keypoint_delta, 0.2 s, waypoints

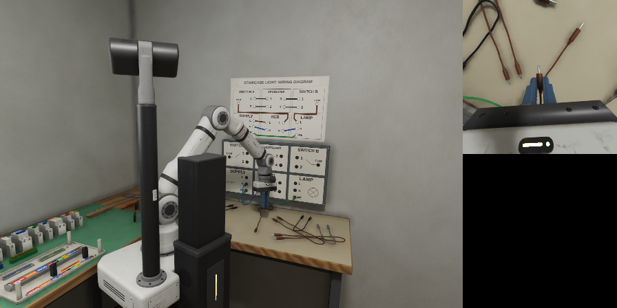R 177 467 1299, 2 100 -8, -92 -1 -39, 10. Base. Camera 556, 0 16 99, 100 -2 0

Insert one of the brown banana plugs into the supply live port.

R502477521494499525520502521 B500500500
